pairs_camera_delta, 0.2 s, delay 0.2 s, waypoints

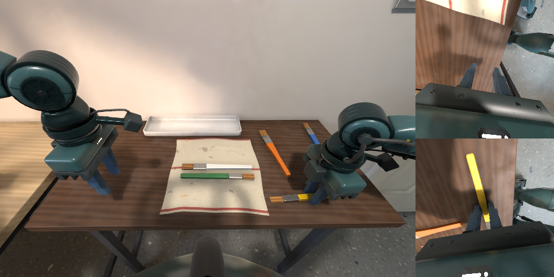R 253 137 420, 0 76 65, 9 65 -76, 18. L -204 83 358, 0 75 66, -2 66 -75, 38. Base. Head 0 41. Camera 392, 0 -75 -66

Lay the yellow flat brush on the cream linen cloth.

R: position x=+0 y=-4 z=-3 rotation rx=+0.1 ry=-0.4 rz=-0.3 grip=-17 | L: rotation rx=+0.2 ry=-0.5 rz=+0.1 | base forward=+0 left=+0 turn_left=+0.0 | head pan=+0.1 tilt=+0.0
